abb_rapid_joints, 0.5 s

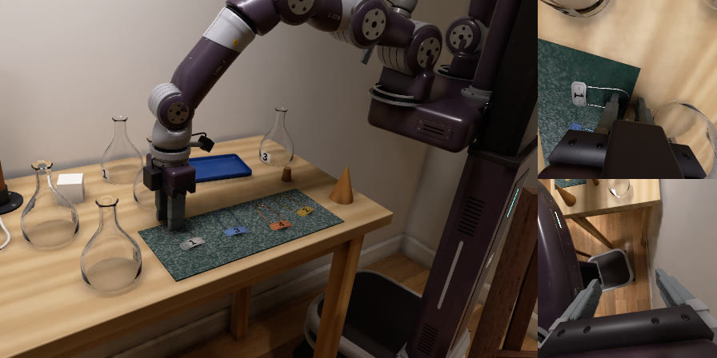R joints 4 -7 14 142 41 40 60, 266 -107 226, 1 42 -91, 99 -12 -5, 94. L joints 69 72 -7 75 2 40 13, 249 668 13, 2 0 -100, 99 -13 2, 31. Torso joints 673. Base. Camera -332 1117 477, 55 -70 -45, -75 -65 10
T_ROB_R: MoveAbsJ [3.7,-6.7,13.9,142.0,41.3,39.6,59.7], vmax, fine, tool0;
T_ROB_R: g_MoveTo 94.0;
T_ROB_L: MoveAbsJ [68.9,71.5,-7.1,75.2,1.6,39.6,12.5], vmax, fine, tool0;
T_ROB_L: g_MoveTo 31.2;
Set_torso [672.9];
Set_base [0.0,0.0,0.0];

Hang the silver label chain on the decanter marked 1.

T_ROB_R: MoveAbsJ [3.6,-6.7,13.8,142.0,41.3,39.6,59.9], vmax, fine, tool0;
T_ROB_L: MoveAbsJ [68.8,71.7,-7.1,74.9,1.5,39.6,12.7], vmax, fine, tool0;
T_ROB_L: g_MoveTo 11.2;
Set_base [0.0,0.1,0.0];
